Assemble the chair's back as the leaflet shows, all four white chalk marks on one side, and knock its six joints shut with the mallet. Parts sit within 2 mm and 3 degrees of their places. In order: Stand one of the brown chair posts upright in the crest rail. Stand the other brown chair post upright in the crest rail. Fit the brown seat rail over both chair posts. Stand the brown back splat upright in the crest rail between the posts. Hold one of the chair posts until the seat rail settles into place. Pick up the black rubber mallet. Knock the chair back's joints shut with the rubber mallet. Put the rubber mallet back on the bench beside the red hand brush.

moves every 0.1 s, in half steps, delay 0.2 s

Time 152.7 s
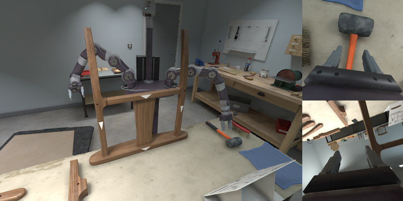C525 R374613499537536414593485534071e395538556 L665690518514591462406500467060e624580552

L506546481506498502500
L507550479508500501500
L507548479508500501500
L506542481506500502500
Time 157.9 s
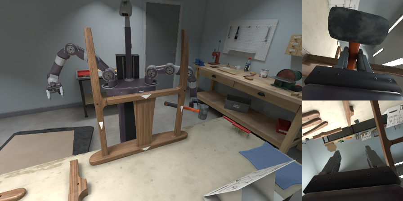C525 R334613494548536420588485546071e347538553 L589651531484501401500400500026e576586591

B475439523
B477443522
B478448520
B480453518
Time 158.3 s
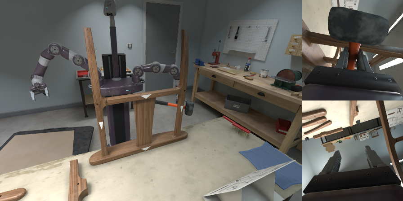C525 R313613489554536424584485552071e322538549 L564650544491501400499400499026e548586602

B483460515
B487468512
B490477509
B494486506
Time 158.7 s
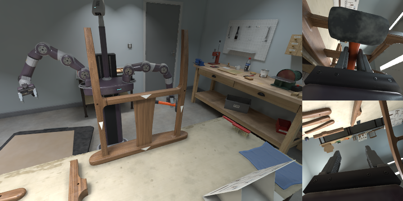C525 R299613485557536426581485556071e305538545 L547650552496501400499400499026e528586609

B498494502
hold
hold
hold
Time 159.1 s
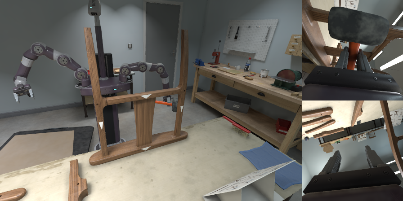C525 R296613484558536427581485557071e302538544 L544651553497501400500400499026e524586610

hold
hold
L479504482500496500500
L463516460500494500500
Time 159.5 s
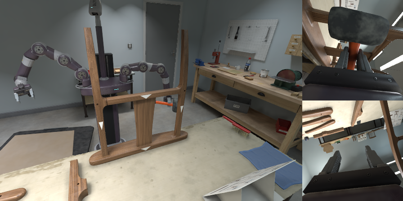C525 R297613484558536427581485557071e302538544 L544651553496501400500400499026e524586610

L444524439500492500500
L434528430500492500500
L428532425499490502500
L430530424499490502500
